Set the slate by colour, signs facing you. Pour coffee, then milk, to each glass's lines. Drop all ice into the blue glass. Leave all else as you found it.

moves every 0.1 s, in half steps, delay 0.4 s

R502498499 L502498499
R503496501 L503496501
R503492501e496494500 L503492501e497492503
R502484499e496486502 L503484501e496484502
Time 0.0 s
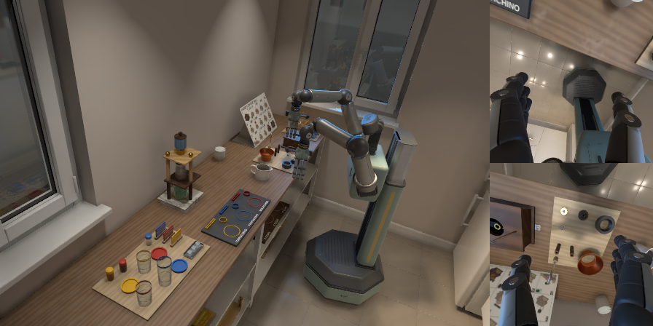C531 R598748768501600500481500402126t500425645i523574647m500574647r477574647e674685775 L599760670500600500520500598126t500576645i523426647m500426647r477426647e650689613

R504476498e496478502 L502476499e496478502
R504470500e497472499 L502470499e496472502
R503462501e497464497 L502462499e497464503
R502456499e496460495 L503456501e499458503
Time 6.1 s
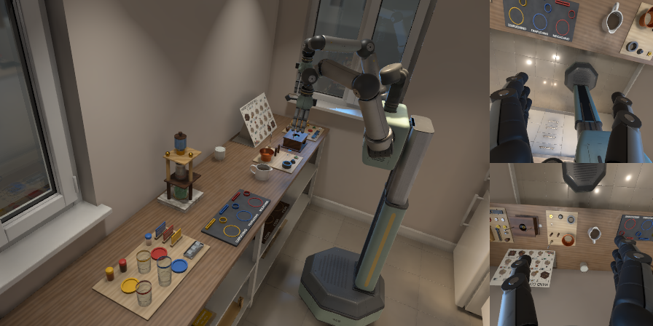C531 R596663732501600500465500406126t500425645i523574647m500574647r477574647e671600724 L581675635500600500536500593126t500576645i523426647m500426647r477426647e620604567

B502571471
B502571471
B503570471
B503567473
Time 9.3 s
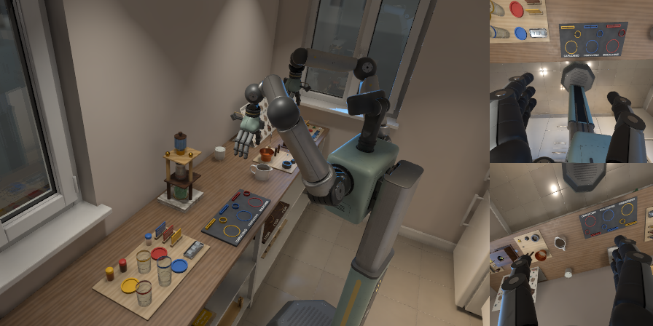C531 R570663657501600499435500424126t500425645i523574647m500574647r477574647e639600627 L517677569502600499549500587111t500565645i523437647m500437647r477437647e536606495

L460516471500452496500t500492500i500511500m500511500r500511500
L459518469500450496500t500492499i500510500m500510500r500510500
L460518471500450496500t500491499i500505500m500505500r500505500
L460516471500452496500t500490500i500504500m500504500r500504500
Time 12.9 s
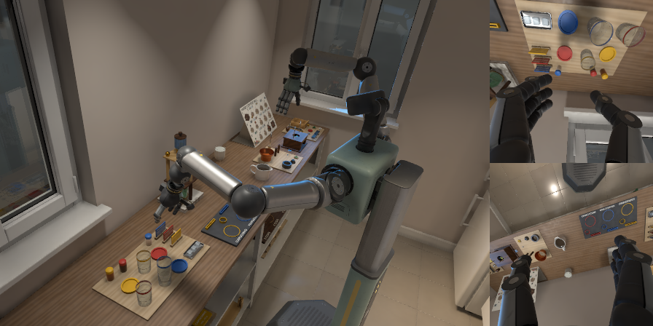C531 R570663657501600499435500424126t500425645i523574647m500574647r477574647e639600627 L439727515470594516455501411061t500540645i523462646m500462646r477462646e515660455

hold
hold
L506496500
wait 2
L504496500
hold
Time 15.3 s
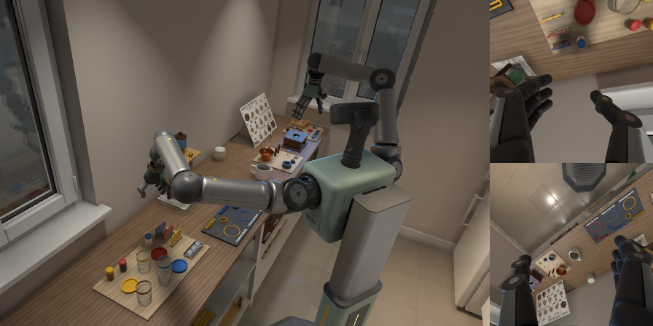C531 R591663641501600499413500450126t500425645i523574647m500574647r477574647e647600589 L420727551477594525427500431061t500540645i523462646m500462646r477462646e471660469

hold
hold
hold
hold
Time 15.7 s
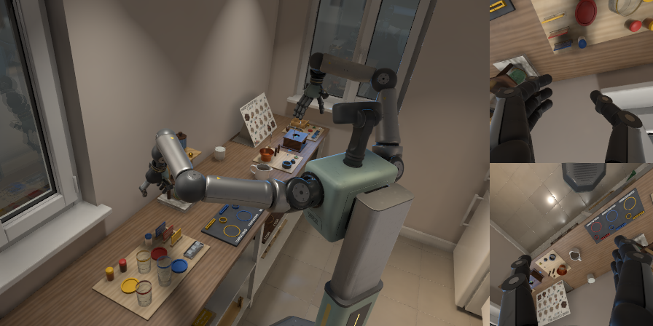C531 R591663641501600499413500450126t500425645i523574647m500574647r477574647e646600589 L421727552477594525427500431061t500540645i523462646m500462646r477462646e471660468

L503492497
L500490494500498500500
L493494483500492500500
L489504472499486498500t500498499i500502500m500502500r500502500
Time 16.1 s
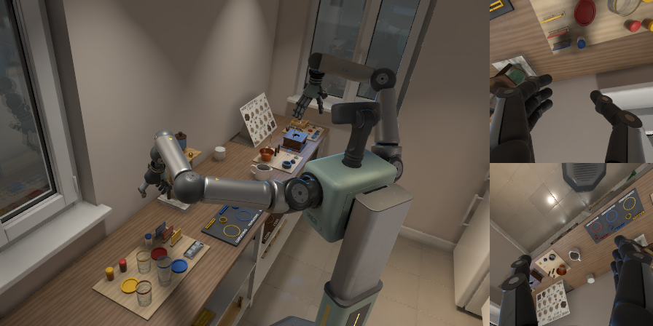C531 R591663641501600499413500450126t500425645i523574647m500574647r477574647e646600589 L421726551477594525427500431061t500540645i523462646m500462646r477462646e471660468

L481524454499476498500t500495499i500505500m500505500r500505500
L472546438497468499500t500495500
L469564429497464497500t500495500i500505500m500505500r500505500
L467574429497464497500t500497500i500501500m500501500r500501500
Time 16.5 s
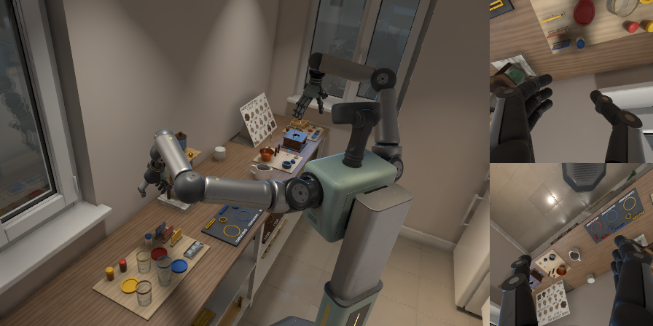C531 R591663641501600499413500450126t500425645i523574647m500574647r477574647e646600589 L419726549476594524430500429061t500540645i523462646m500462646r477462646e471661467

L468576431497464499500t500489498i500506499m500506499r500506499e500536485
L470578432499466498500t500498500i500502500m500502500r500502500e500534489
L470582432498466496500t500493499i500504500m500504500r500504500e498524496
L470580437499468498500t500503501i500499501m500499501r500499501e495520504
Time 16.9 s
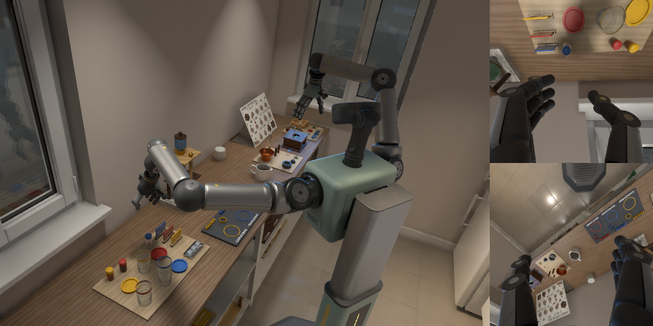C531 R591663641501600499413500450126t500425645i523574647m500574647r477574647e646600589 L414735538474595517446500416052t500535645i523466646m500466646r477466646e472666463

L471586434499466498500e494520507
L472584438499468498500e493518516
L477576449499476498500e491516521
L482562462500482500500e493516525
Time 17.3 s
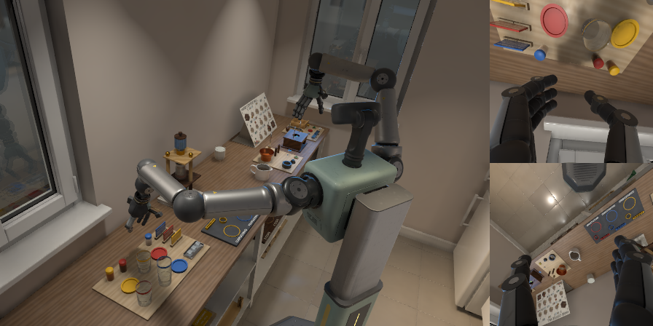C531 R591663641501600499413500450126t500425645i523574647m500574647r477574647e646600589 L406753523473596509469500405043t500530644i523470646m500470646r477470646e472672461

L490540476500488500500
L499522487500494500500
L503508497
hold
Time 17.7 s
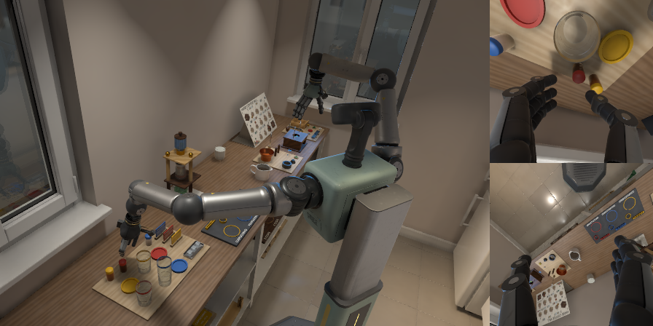C531 R591663641501600499413500450126t500425645i523574647m500574647r477574647e646601589 L400772510474597502492500400046t500532645i523469647m500469647r477469647e471676463

L502496499
hold
hold
hold
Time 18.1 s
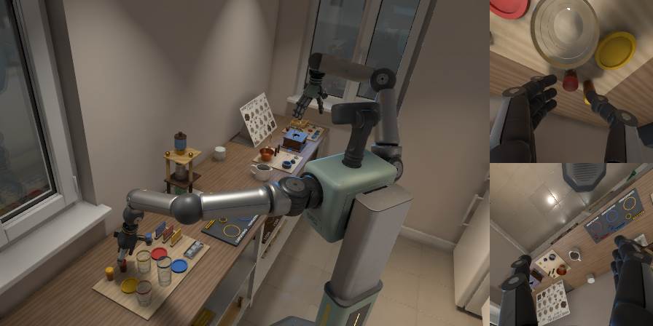C531 R591663641501600499413500450126t500425645i523574647m500574647r477574647e646601589 L398779507474597500498500400046t500532645i523469647m500469647r477469647e471678465

hold
L502496499
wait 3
L503502501
L501506502
L498514501
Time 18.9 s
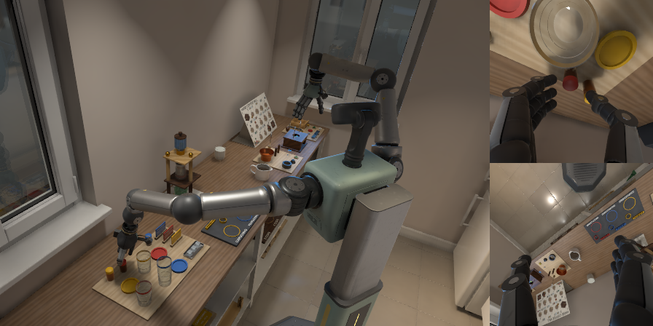C531 R591663641501600499413500450126t500425645i523574647m500574647r477574647e646601589 L398778507474597501498500400046t500532645i523469647m500469647r477469647e471678465

L498520501501498502500
L500524500
L502522499
L501516497500500500500
L503508497
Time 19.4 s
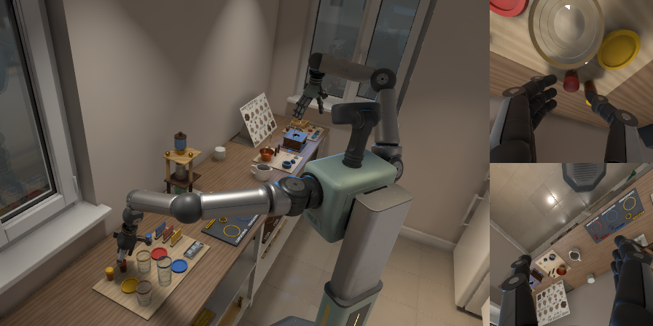C531 R591663641501600499413500450126t500425645i523574647m500574647r477574647e646601589 L397781507474597500498500400046t500532645i523469647m500469647r477469647e470679467

hold
L503498501
Lt500498500i500502500m500502500r500502500
Lt500495500i500506500m500506500r500506500
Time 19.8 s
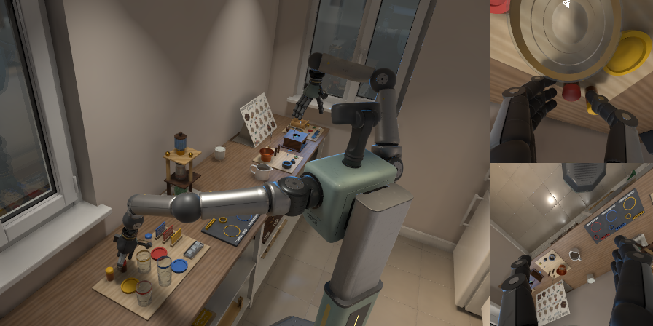C531 R591663641501600499413500450126t500425645i523574647m500574647r477574647e646601589 L397786507474597500499500400046t500532645i523469647m500469647r477469647e469680469

L504496498t500492500i500509500m500509500r500509500
Lt500489500i500511500m500511500r500511500
Lt500498500i500501500m500501500r500501500
Lt500493498i500504499m500504499r500504499
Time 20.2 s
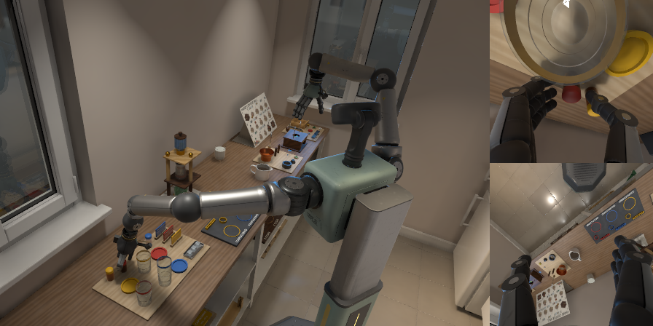C531 R591663641501600499413500450126t500425645i523574647m500574647r477574647e646601589 L397786508474597501498500400046t500532645i523469647m500469647r477469647e469680469

Lt500488496i500506498m500507498r500506498
Lt500484495i500509498m500509498r500509498
Lt500487496m500509497
L504490498i500505499m500512497r500505499
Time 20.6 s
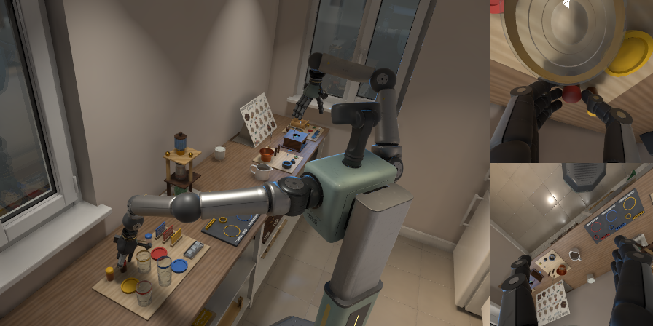C531 R591663641501600499413500450126t500425645i523574647m500574647r477574647e646601589 L397786507474597501498500400029t500524645i523478647m500477647r477478647e469680469

L504484498m500515496
L502472499t500491497i500503499r500503499
L502466499m500516496
L504468500m500517495r500501500
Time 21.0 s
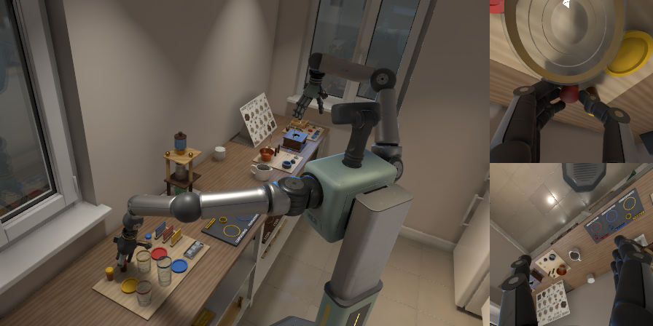C531 R591663641501600499413500450126t500425645i523574647m500574647r477574647e646601589 L397786507474597500498500400024t500517643i523486645m500476647r477486645e470680469

L504476500t500492497i500501500m500516495
Lt500492498i500500501m500515496r500499501
L502494499t500493498m500514496
Lt500494498i500499500m500513496
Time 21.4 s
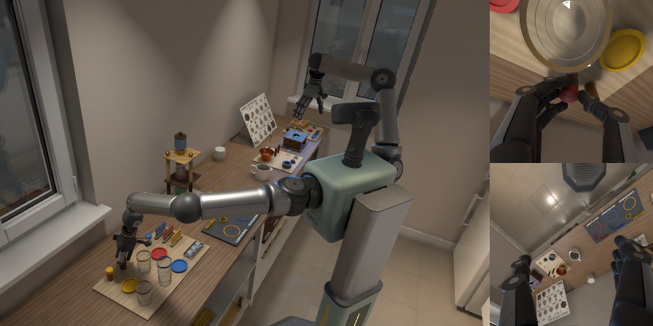C531 R591663641501600499413500450126t500425645i523574647m500574647r477574647e646601589 L397781507474596501498500400024t500518643i523488644m500476648r477489644e470678466

Lt500495498m500511497r500499500
L504494500t500496499i500498500m500510497r500498500
L509484505500502500500t500497499
L513472512500504500500t500496499m500512496
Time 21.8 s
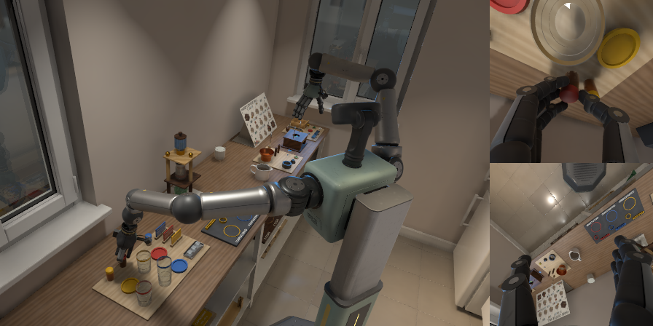C531 R591663641501600499413500450126t500425645i523574647m500574647r477574647e646601589 L397779507474597500498500400024t500518644i523488645m500477647r477488645e470678466

L525452524500508500500t500495498
L537436537500512500500t500493498m500512497r500501500
L552432552500516500500t500492498i500501500
L562442563502520499500m500512497
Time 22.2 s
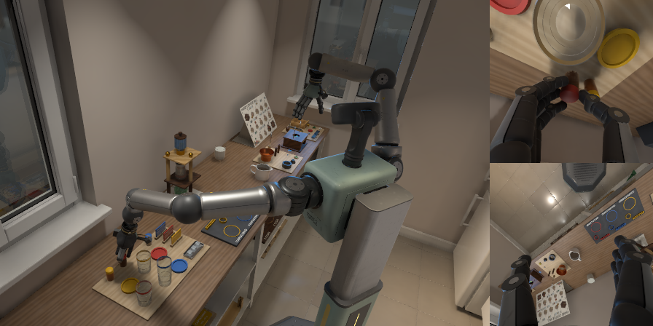C531 R591663641501600499413500450126t500425645i523574647m500574647r477574647e646601589 L397778508474597501498500400025t500519644i523487645m500477647r477486645e470678466

L569464573502522499500
L576484579502524499500m500511497
L581498588501528497500t500494498
L585504591501528497500t500495498i500499500m500510497r500499500e491486541
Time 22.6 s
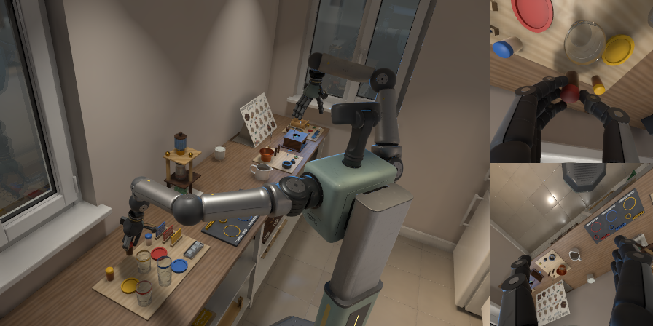C531 R591663641501600499413500450126t500425645i523574647m500574647r477574647e646601589 L406764518474596504487500401025t500519644i523487645m500477647r477487645e472676461

L585506591502528499500t500496499i500498501r500499501
L585504591502528499500m500509498
L587506592502530499500t500496499m500510497r500499501
L585506593502530499500t500496499m500509498
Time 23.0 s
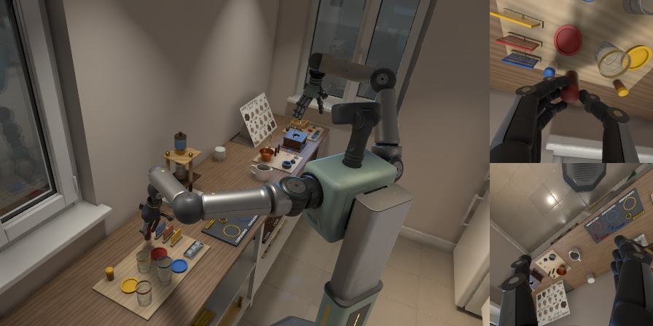C531 R591663641501600499413500450126t500425645i523574647m500574647r477574647e646600589 L422762536476597509469501405025t500519645i523487645m500477647r477487645e470674466

L585506591501530497500t500497499r500499500e492490575
L585506591501528497500i500499500m500508498e495486578
L585504591502528499500t500497499r500499500e498492581
L586506590502528499500t500497499m500507498e503494587
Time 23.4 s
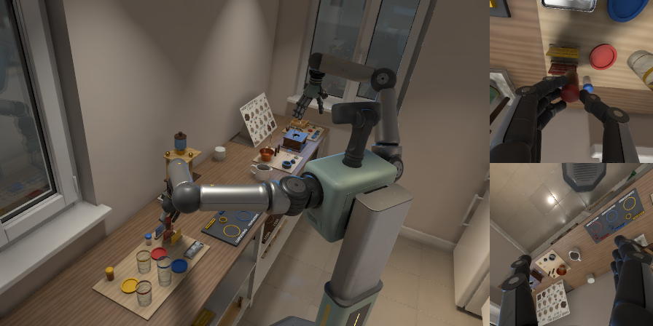C531 R591663641501600499413500450126t500425645i523574647m500574647r477574647e646600589 L440764556478596515449502414025t500520645i523486646m500478647r477486646e468673477

L585506593502530499500m500508497
L585506591501530497500t500496499m500509497
L585506593501528497500t500495499
L582506590502528499500t500493498i500501500r500501500e524498592
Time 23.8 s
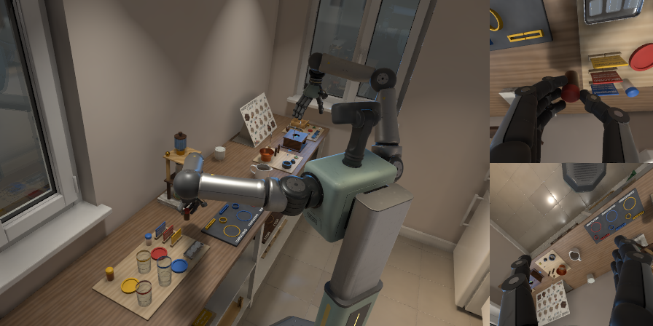C531 R591663641501600499413500450126t500425645i523574647m500574647r477574647e646600589 L456765573483597519434503425025t500521645i523485646m500478647r477485646e467671490

Re493502503 L585506591502530499500
L585504591502530499500
L585504591501528497500t500494498m500508498
L582506590501528497500t500495498
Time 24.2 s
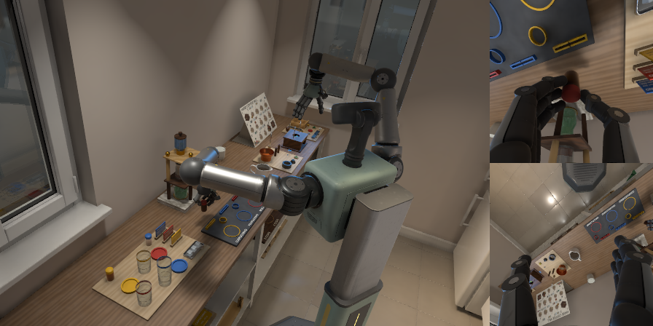C531 R591663641501600499413500450126t500425645i523574647m500574647r477574647e646601588 L476768597489597523418504443025t500521645i523485646m500479647r477485646e471670515

L582506590502528499500i500499500m500507498r500499500
L579506587502526499500t500496499
L578506585502526499500m500508498
L577506583502526499500t500495499m500509498e578510580
